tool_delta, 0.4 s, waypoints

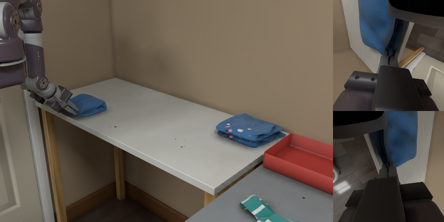R -391 584 1415, 41 73 54, 52 -68 52, 8. L -481 583 1501, 48 73 48, -50 68 -54, 8. Base. Camera 624, 0 38 92, 100 0 0

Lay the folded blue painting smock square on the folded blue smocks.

R505565456552509506498 L500432457452503498492 B500500500
